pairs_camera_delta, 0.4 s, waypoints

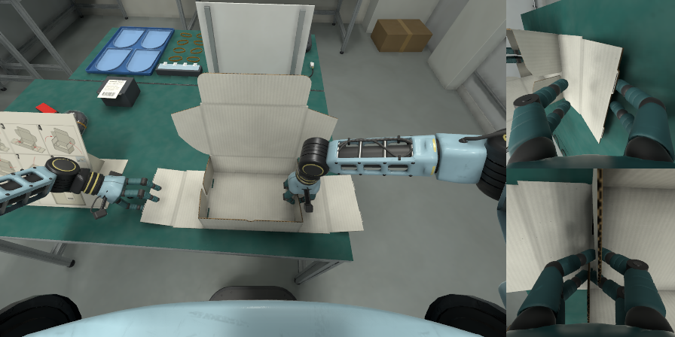R 137 84 675, 0 49 87, -100 0 0, 0, tips 19 1 126, 19 15 131, -19 4 127, -19 -10 130. L -318 91 672, 72 34 60, -69 43 58, 62, tips 19 39 131, 19 -39 131, -19 -39 131, -19 39 131. Base. Head 0 57. Camera 658, 0 -54 -84

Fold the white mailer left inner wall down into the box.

R: position x=+0 y=+1 z=+1 rotation rx=+0.3 ry=+0.1 rz=+0.1 thumb thumb_x=+0 thumb_y=+10 thumb_z=-6 index index_x=+0 index_y=-11 index_z=-4 middle middle_x=+0 middle_y=-11 middle_z=-6 ring ring_x=+0 ring_y=+11 ring_z=-5 | L: position x=+40 y=-2 z=-6 rotation rx=-0.1 ry=+1.3 rz=-0.8 thumb thumb_x=+0 thumb_y=+0 thumb_z=+0 index index_x=+0 index_y=+0 index_z=+0 ring ring_x=+0 ring_y=+0 ring_z=+0 | base forward=+0 left=+0 turn_left=+0.0
